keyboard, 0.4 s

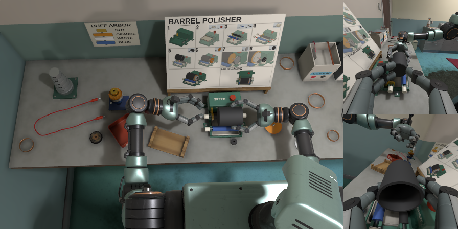R 237 1152 446, -97 22 6, -2 -34 94, 66, tips 0 -44 145, 12 39 147, -12 39 146. L 93 1072 435, 95 30 2, 2 0 -100, 20, tips 0 19 145, 12 -18 146, -12 -18 147. Base. Camera 1256, -1 93 37, 100 1 0

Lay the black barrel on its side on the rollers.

R> a8 f3 x15
